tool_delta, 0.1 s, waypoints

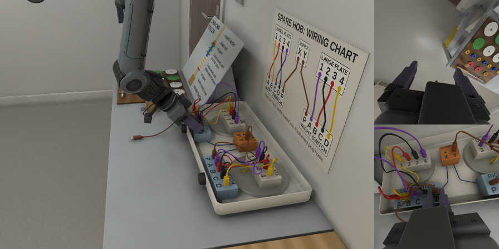R 38 517 802, 67 73 14, 21 -1 -98, 17. L -295 374 1491, 0 100 0, 49 0 -87, 94. Base. Camera 589, 1 54 84, 100 -1 0

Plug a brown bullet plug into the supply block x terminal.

R500499472500500500500 L500500500 B500500500
